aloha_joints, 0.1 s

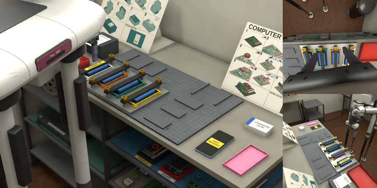R joints -93 107 72 134 66 90 142, 538 117 1059, 0 0 -100, 10 100 0, 80. Torso joints 671. Base. Camera -774 -891 1929, 73 42 -54, 49 -87 -2
[-1.625, 1.866, 1.263, 2.343, 1.151, 1.574, 2.473, 0.73, 0.671, 0.000, 0.000, 0.000]

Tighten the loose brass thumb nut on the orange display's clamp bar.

done
